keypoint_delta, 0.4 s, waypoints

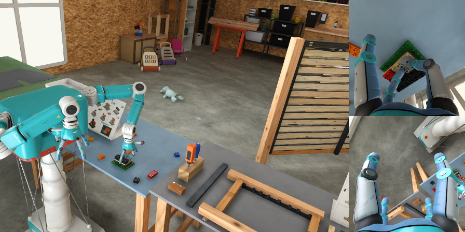R -371 708 972, 0 100 0, 57 0 82, 126, tips 0 -73 123, 72 0 123, 0 72 123, -72 0 123. L -194 1067 1450, 1 100 4, 83 1 -55, 18, tips 0 15 123, 78 0 121, 0 -17 123, -78 0 121. Base. Camera 1129, 5 45 89, 99 -10 0

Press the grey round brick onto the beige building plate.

R500499500500501500500501500 L500487500505500496495500503t500504500i518500488m500498500r482500488 B500500500
